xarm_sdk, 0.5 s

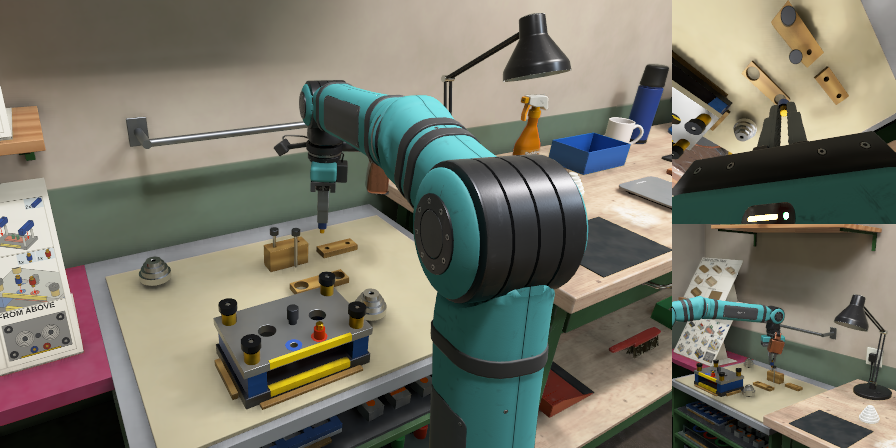R 605 -363 154, 0 0 -100, 64 -77 0, 10. Camera 8 333 601, 56 -69 -45, -77 -64 4
arm.set_servo_cartesian([604.5, -363.0, 153.9, 179.9, 0.0, 39.5])
arm.set_gripper_position(80)

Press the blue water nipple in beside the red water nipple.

arm.set_servo_cartesian([533.6, -255.5, 188.9, 180.1, -0.1, 39.6])
arm.set_gripper_position(3)
